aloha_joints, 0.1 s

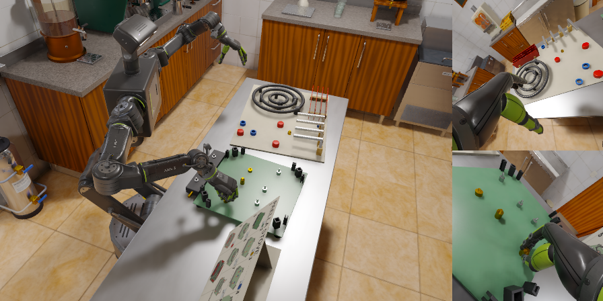R joints 108 90 -112 119 64 -56 43, 432 -410 948, 0 1 -100, 99 -11 0, 7, tips 13 33 123, 25 53 126, 7 58 126, -10 43 56, -22 42 51. L joints 102 64 -63 116 82 -98 49, 438 274 1168, 0 0 -100, -100 0 0, 96, tips 15 12 123, 21 -106 124, 4 -106 125, -13 -107 122, -28 -104 102. Torso joints 411. Base. Camera 425 -1293 1948, 0 76 -65, 100 3 3
[1.779, 1.120, -1.105, 2.033, 1.430, -1.710, 0.858, 1.00, 0.015, 0.012, 0.123, 0.021, -0.106, 0.124, 0.004, -0.106, 0.125, -0.013, -0.107, 0.122, -0.028, -0.104, 0.102, 1.877, 1.579, -1.960, 2.075, 1.112, -0.983, 0.751, 0.07, 0.013, 0.033, 0.123, 0.025, 0.053, 0.126, 0.007, 0.058, 0.126, -0.010, 0.043, 0.056, -0.022, 0.042, 0.051, 0.411, 0.000, 0.000, 0.000]

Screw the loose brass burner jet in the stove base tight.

[1.773, 1.128, -1.106, 2.043, 1.427, -1.703, 0.861, 1.00, 0.015, 0.012, 0.123, 0.021, -0.106, 0.124, 0.004, -0.106, 0.125, -0.013, -0.107, 0.122, -0.028, -0.104, 0.102, 1.863, 1.489, -1.973, 2.146, 0.915, -1.238, 1.296, 0.00, 0.020, 0.052, 0.116, 0.020, 0.039, 0.120, 0.005, 0.042, 0.118, -0.011, 0.042, 0.056, -0.021, 0.042, 0.051, 0.414, 0.000, 0.000, 0.000]
